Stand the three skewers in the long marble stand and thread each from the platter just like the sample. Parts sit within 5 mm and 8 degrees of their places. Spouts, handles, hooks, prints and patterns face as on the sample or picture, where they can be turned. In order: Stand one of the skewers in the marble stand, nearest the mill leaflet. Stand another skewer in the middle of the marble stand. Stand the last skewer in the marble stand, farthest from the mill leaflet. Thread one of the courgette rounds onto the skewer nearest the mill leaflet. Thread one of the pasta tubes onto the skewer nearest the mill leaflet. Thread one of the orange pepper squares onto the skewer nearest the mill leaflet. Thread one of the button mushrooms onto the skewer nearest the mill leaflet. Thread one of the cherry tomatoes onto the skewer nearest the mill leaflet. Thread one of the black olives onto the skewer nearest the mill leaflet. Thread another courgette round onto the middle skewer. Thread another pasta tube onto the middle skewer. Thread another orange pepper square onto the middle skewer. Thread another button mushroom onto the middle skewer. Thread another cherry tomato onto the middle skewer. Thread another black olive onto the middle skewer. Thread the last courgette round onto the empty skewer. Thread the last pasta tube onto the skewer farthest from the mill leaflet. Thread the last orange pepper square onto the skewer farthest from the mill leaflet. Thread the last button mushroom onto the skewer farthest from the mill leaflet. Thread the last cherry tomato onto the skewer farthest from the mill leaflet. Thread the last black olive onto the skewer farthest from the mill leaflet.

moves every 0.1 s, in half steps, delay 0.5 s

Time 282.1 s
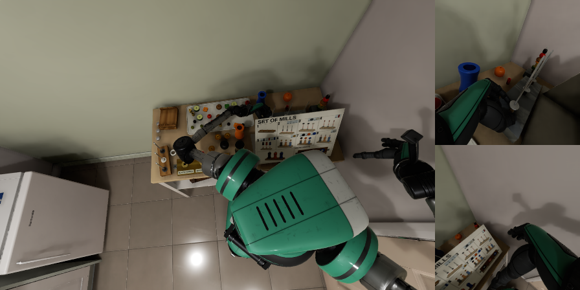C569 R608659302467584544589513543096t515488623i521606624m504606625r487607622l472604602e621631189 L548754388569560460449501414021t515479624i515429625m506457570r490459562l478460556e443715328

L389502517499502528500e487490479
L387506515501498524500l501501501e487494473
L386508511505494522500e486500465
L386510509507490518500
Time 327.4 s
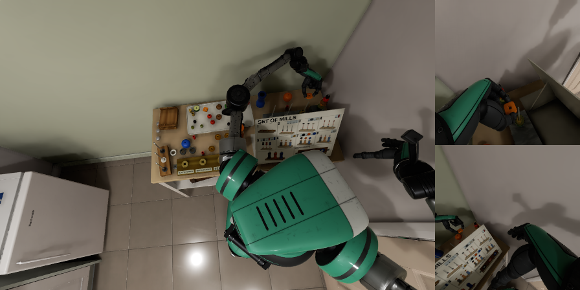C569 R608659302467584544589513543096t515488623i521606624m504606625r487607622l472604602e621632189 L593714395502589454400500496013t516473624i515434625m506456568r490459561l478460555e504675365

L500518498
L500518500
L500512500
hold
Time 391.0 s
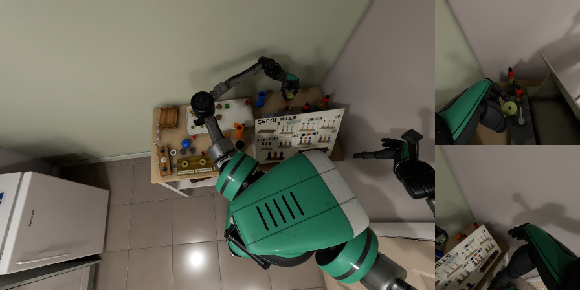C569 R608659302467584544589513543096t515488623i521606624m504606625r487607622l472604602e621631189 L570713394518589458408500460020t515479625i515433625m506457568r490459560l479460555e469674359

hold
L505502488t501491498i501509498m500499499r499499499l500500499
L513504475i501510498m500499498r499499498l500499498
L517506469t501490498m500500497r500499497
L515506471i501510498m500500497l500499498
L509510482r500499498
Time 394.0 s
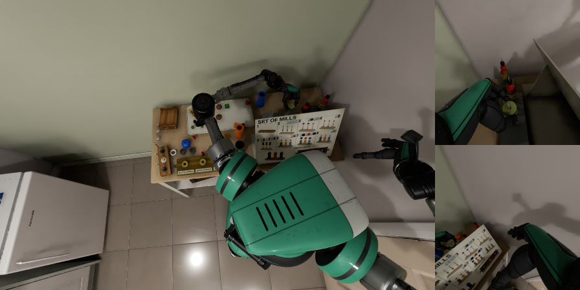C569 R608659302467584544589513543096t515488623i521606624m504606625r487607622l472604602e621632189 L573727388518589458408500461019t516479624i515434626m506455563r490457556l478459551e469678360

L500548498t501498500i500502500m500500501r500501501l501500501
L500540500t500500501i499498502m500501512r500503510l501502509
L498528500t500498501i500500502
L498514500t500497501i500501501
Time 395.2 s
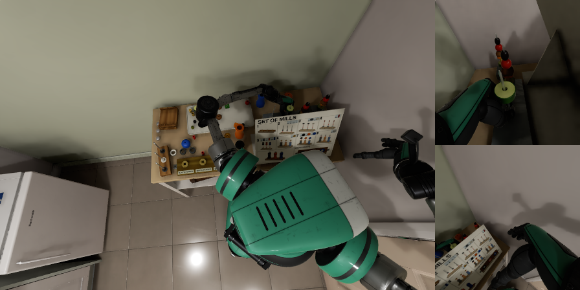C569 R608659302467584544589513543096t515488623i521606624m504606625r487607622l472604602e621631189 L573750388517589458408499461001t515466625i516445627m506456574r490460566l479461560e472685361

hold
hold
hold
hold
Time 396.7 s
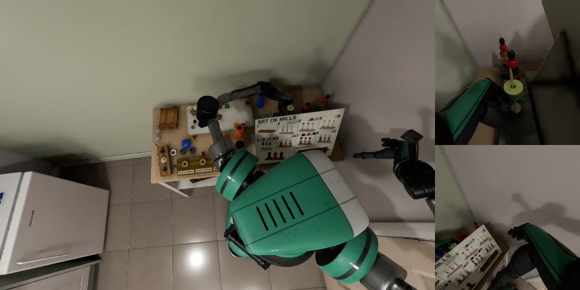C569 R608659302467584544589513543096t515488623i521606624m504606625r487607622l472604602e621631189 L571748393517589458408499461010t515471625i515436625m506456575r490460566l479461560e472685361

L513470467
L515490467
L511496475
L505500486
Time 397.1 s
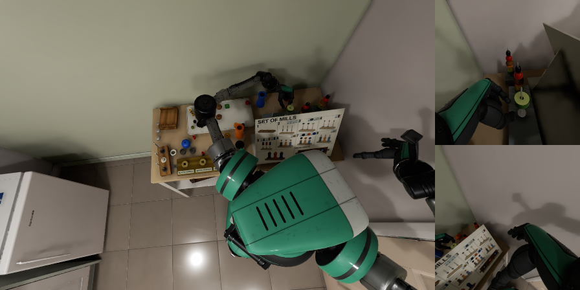C569 R608659302467584544589513543096t515488623i521606624m504606625r487607622l472604602e621631189 L569733395518589458408500460010t515471625i515436625m506456575r490460566l479461560e470682360

hold
hold
Lt500497500
L500502500t500496500i500503501
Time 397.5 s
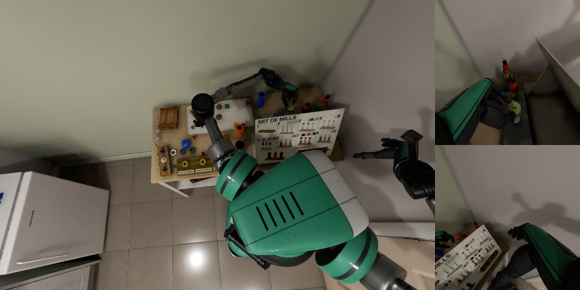C569 R608659302467584544589513543096t515488623i521606624m504606625r487607622l472604602e621632189 L572726389517589458408499461010t515471625i515436625m506456575r490460566l479461560e468678359

L500514500t500496500
L500530500i500504500
L500548500t500494499i500505499m500500499
L498564500t499499500i500502500m500501500
L498572500
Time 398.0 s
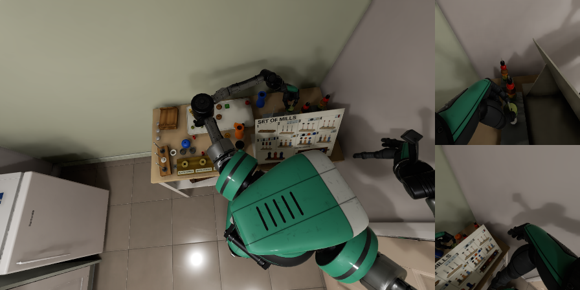C569 R608659302467584544589513543096t515488623i521606624m504606625r487607622l472604602e621632189 L573726388518589458408499460009t515470625i515436625m506456575r490460566l479461560e468678359

L498572500
L498562500t498503500i500498500
L498548500i500497500e508508504
L498528500t498503500
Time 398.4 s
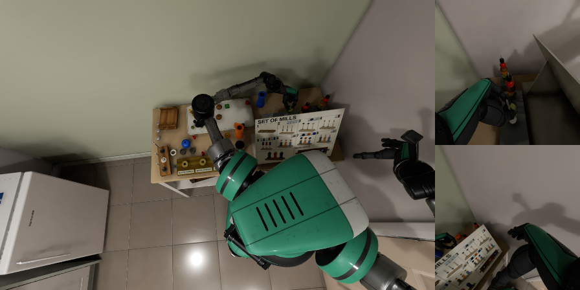C569 R608658302467584544589513543096t515488623i521606624m504606625r487607622l472604602e621631189 L573731388518589458408500461002t516466624i516440625m506456574r490460566l479461560e469680360

L498514500t498503501i499497501
Lt497504501i499497501
Lt496504501i498496501
L498510500t496508501i498493501
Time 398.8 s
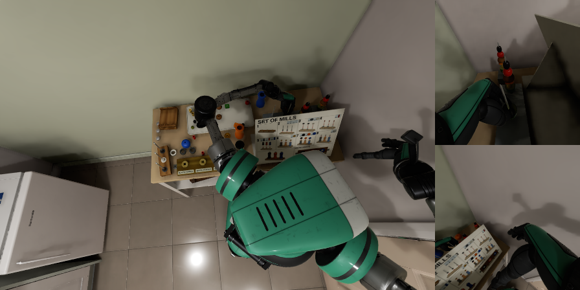C569 R608659302467584544589513543096t515488623i521606624m504606625r487607622l472604602e621631189 L573745388518589458408500461000t516464624i516442625m506457575r490460566l479461560e470684360

L498506500t496515500i498485500
L500500500t496523500i498478500
L500500500500500500500t497525499i499475499
L500498502t501509500i500487500
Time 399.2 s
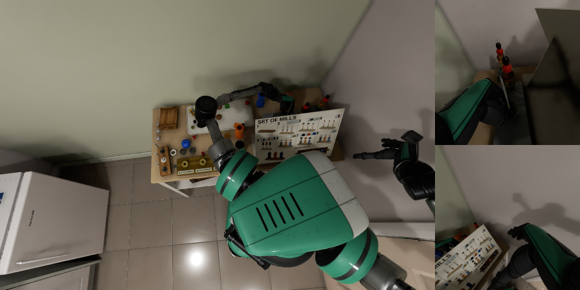C569 R608658302467584544589513543096t515488623i521606624m504606625r487607622l472604602e621631189 L573746388518589458408500461000t517465624i516442625m506457575r490460566l479461560e470684361

L495494512t502499500i501501500
L485486525t502494501i501507501
L466478542502498498500
L444474551504494498500i500503500
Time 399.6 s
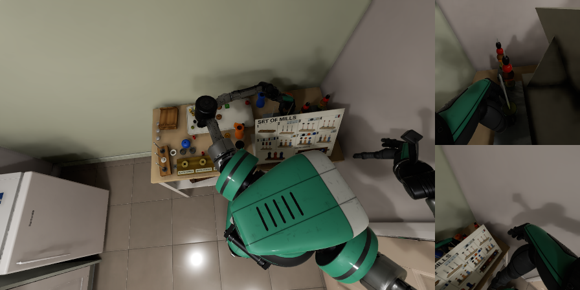C569 R608659302467584544589513543096t515488623i521606624m504606625r487607622l472604602e621632189 L573746388518589458408499461025t513481624i514425625m506457575r490460566l479461560e470684361

L416476540504488496500t500499500
L395480523506484494500
L386486511506480494500
L384492507504480494500
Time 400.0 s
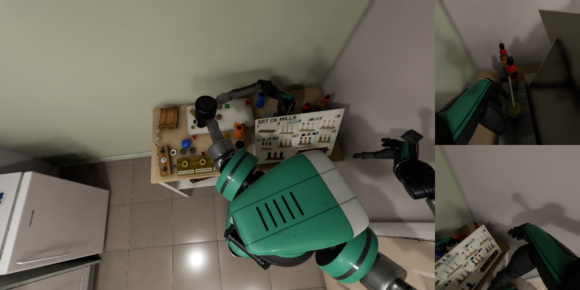C569 R608659302467584544589513543096t515488623i521606624m504606625r487607622l472604602e621631189 L570744392518589458408500460030t515485624i515422625m506457575r490460566l479461560e470684360

L384500505504480496500
L386504505502480498500
L386508503502480498500
Re500500498 L386510503500480498500e451510428
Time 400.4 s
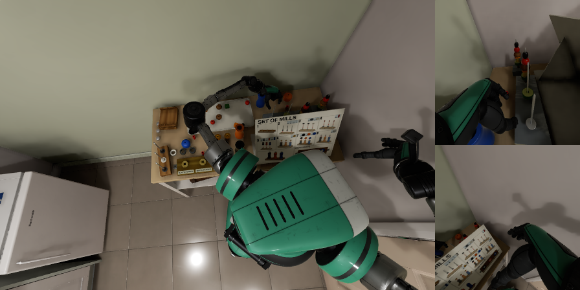C569 R608659302467584543589513543096t515488623i521606624m504606625r487607622l472604602e621632189 L552740399525590464413505452028t515483625i515424625m506457575r490460566l479461560e458684354

L386512501500480500500e459514432
L388512501500480500500
L388514501498480502500
L388514503498480502500
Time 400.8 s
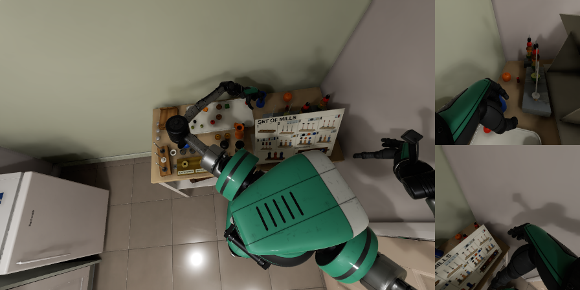C569 R608659302467584544589513543096t515488623i521606624m504606625r487607622l472604602e621632189 L527740400533590471421509439028t515483625i515424625m506457575r490460566l479461560e442685339

L386516505498480502500
L386518505498480504500
L388518505498478504500
L390518507498478506500
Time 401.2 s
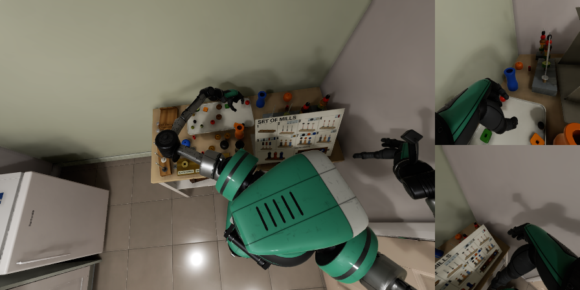C569 R608659302467584544589513543096t515488623i521606624m504606625r487607622l472604602e621632189 L503742401538590477432510428028t515483625i515424625m506457575r490460566l479461560e432687324

L390518511498478506500e495508478
L389516515496478506500
L389516517496478508500
L391516521496476510500
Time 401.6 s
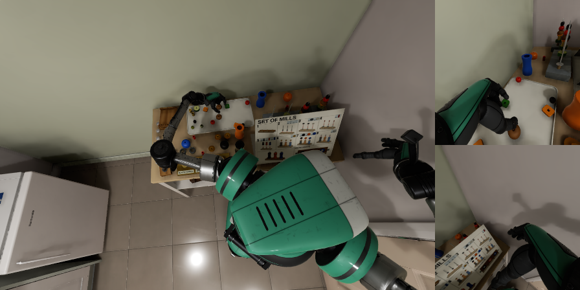C569 R608659302467584544589513543096t515488623i521606624m504606625r487607622l472604602e621632189 L479746401539590482443508418028t515483625i515424625m506457575r490460566l479461560e428688313

L397514525497476512500
L409514526499478512500
L441520519498486508500
L470524511500494504500
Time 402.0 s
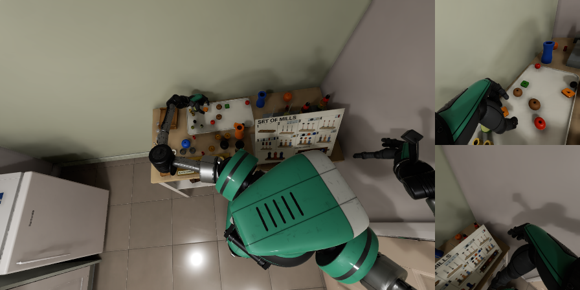C569 R608658302467584544589513543096t515488623i521606624m504606625r487607622l472604602e621631188 L455749404538591486457504410028t515483625i515424625m506457575r490460566l479461560e427689309

L492518504
hold
hold
hold
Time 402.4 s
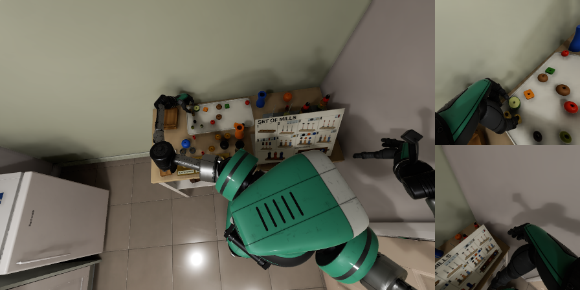C569 R608659302467584544589513543096t515488623i521606624m504606625r487607622l472604602e621631189 L434753408534594490473500404028t515483625i515424625m506457575r490460566l479461560e428689312

hold
hold
hold
L500516500t500495500i500505500
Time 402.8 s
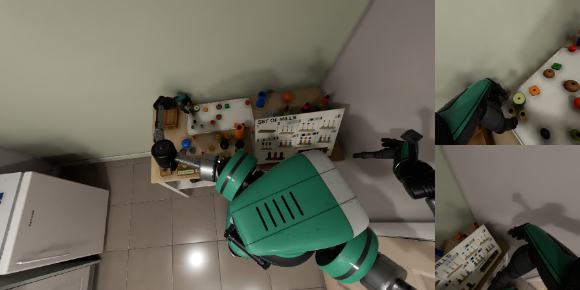C569 R608659302467584544589513543096t515488623i521606624m504606625r487607622l472604602e621631189 L432756409533594491474500403028t515483625i515424625m506457575r490460566l479461560e429690314

L500530498500498500500
L500530498t500495500
L500522500t500495500i500504500
L500512500t500495500i500504500
Lt500495500i500504500m500499500
Lt500495500i500504500
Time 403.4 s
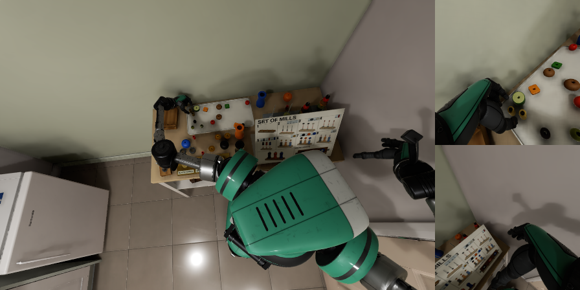C569 R608659302467584544589513543096t515488623i521606624m504606625r487607622l472604602e621631188 L432758409533594491474500403024t515481625i515426625m506457575r490460566l479461560e429690314

Lt500495500i500504500
Lt500495500i500504500
Lt500495500i500504500
Lt500495500i500504500
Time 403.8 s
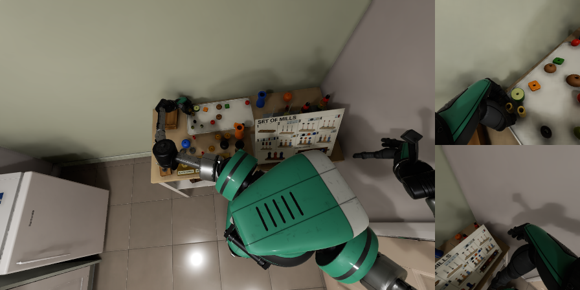C569 R608659302467584544589513543096t515488623i521606624m504606625r487607622l472604602e621631188 L432762409533594491475500403016t515475625i515431625m506457574r490460566l479461560e429691315

L500498500t500495500i500505500
L500486500t500498499i500501499
L504470500500502500500t501495498i501505498m500500498r500500498l500500499
L520450495500506498500m500500497r500500497l500500497
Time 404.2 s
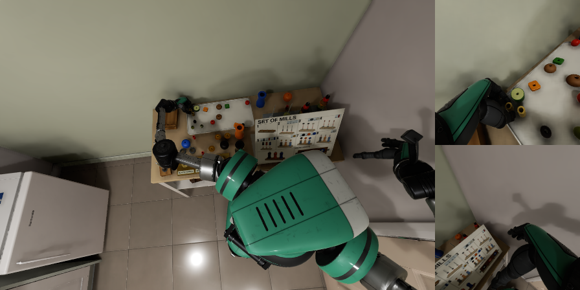C569 R608659302467584544589513543096t515488623i521606624m504606625r487607622l472604602e621631188 L432762409533594491475500403007t515468625i515436625m506456574r490460566l479461560e429691315

L540438490500510496500t500494498m500500497
L565440485500518494500t500495499m500500497r500500497
L585448482500524492500m500500497l501499498
L595452484502524490500m500500497r500499498
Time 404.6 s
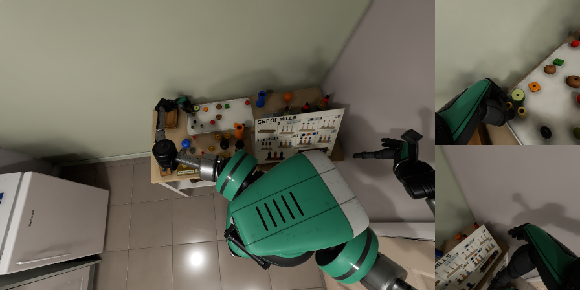C569 R608659302467584544589513543096t515488623i521606624m504606625r487607622l472604602e621631188 L432760409533594491475500403005t515467625i515437625m506456574r490460566l479461560e429691314

L597454484502524490500
L597454486502524492500
L597456486504524494500
L599456485504522496500
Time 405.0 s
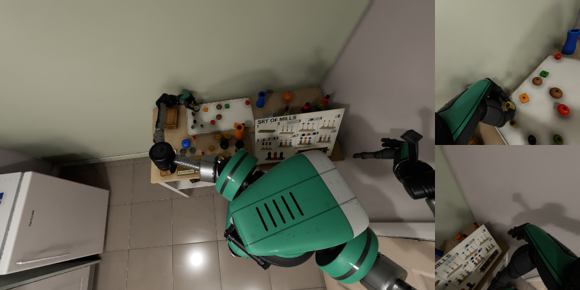C569 R608659302467584544589513543096t515488623i521606624m504606625r487607622l472604602e621631189 L445747406535593487463501407004t515466624i516438625m507456570r490460562l479460556e427688310

L600458487504520498500
L600460489504520498500
L602460489506520498500
L602462489506520500500e509502530
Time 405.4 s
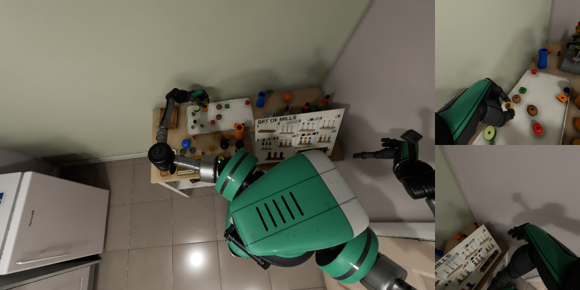C569 R608659302467584544589513543096t515488623i521606624m504606625r487607622l472604602e621631189 L466738403537591483447505415004t515466624i516438625m507456568r490459561l479459555e427686310

L602464489506518502500
L604466491504518504500
L606466491504516504500
L606470491504516504500
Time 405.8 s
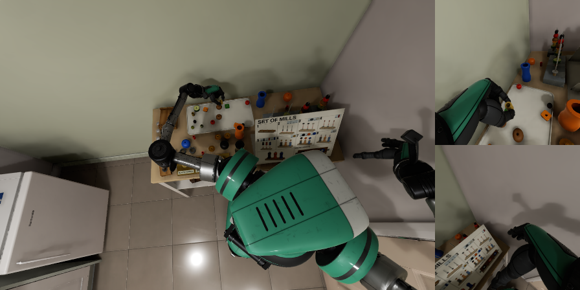C569 R608659302467584544589513543096t515488623i521606624m504606625r487607622l472604602e621631189 L485730401536591481437508423004t515466624i516438625m507456568r490459561l479459555e428685313

L606472491504516506500
L606476491502516506500
L608478489500516506500
L608482489500514506500
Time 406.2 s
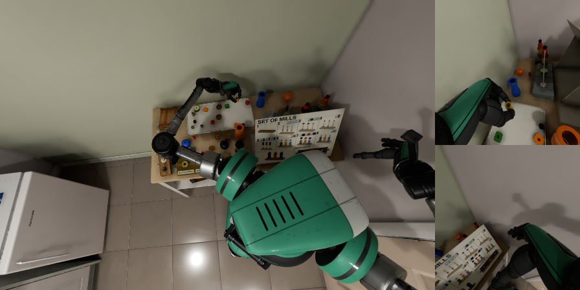C569 R608659302467584544589513543096t515488623i521606624m504606625r487607622l472604602e621631189 L507722399531593479427509433004t515466624i516438625m507456568r490459561l479459555e431685321

L608482489498514506500
L607486485496516504500
L607488485496516504500
L601492483496514504500e577488555
